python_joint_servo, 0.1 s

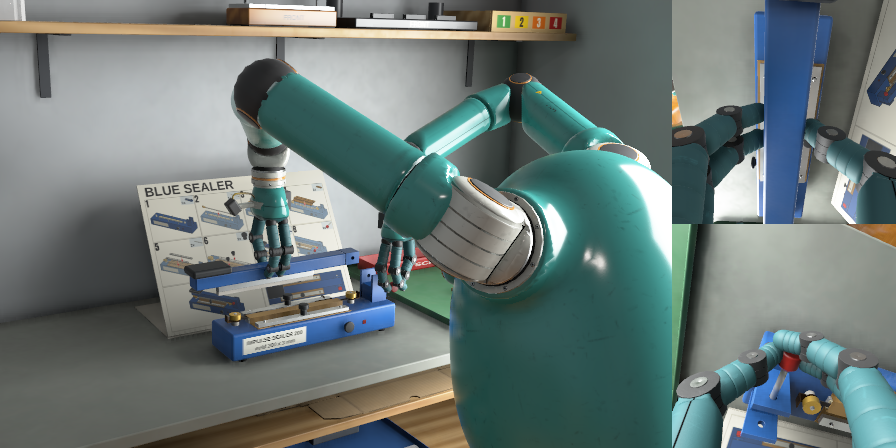R joints 115 62 -101 121 101 -68 -17, 387 -136 105, 1 0 -100, -8 100 0, 1, tips 0 -9 144, 12 0 143, -12 18 147. L joints 127 40 -114 80 -53 68 33, 524 74 157, 0 -1 -100, 95 -31 0, 25, tips 0 21 145, 12 -20 147, -12 -20 147. Torso joints 470. Base. Camera -426 1056 578, 61 -75 -24, -77 -63 2
right.servo_j([2.000, 1.074, -1.754, 2.103, 1.767, -1.184, -0.301])
right.gripper.move(0.001)
right.move_thumb(0.000, -0.009, 0.144)
right.move_index(0.012, 0.000, 0.143)
right.move_middle(-0.012, 0.018, 0.147)
left.servo_j([2.210, 0.701, -1.995, 1.397, -0.927, 1.191, 0.569])
left.gripper.move(0.025)
left.move_thumb(0.000, 0.021, 0.145)
left.move_index(0.012, -0.020, 0.147)
left.move_middle(-0.012, -0.020, 0.147)
torso.move(0.470)
base.move(0.000, 0.000, 0.000)

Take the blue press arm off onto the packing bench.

right.servo_j([1.989, 1.075, -1.754, 2.058, 1.775, -1.191, -0.352])
right.gripper.move(0.000)
right.move_thumb(0.000, 0.002, 0.139)
right.move_index(0.012, -0.002, 0.142)
right.move_middle(-0.012, 0.004, 0.141)
left.servo_j([2.192, 0.788, -2.041, 1.405, -0.935, 1.182, 0.474])
left.gripper.move(0.010)
left.move_thumb(0.000, 0.006, 0.139)
left.move_index(0.012, -0.009, 0.143)
left.move_middle(-0.012, -0.009, 0.143)
